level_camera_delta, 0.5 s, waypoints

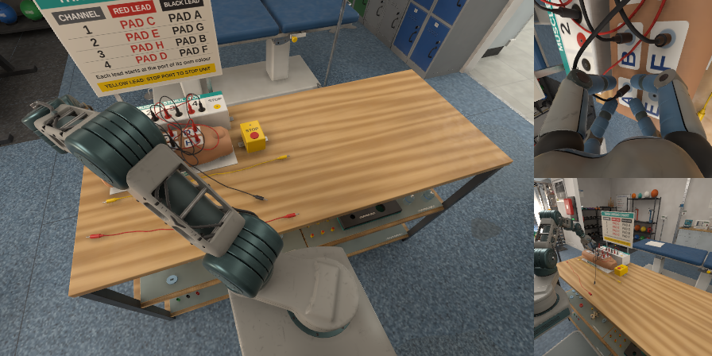R -463 581 530, -16 85 50, -49 38 -79, 36, tips 0 -27 158, 29 0 159, 0 28 159, -26 0 158. Base. Head -18 56. Camera 1525, 0 83 56, 100 0 0

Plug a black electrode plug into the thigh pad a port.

R501483496501499506503t500501500i501500500m500502500r498500500 B500500500 E501500
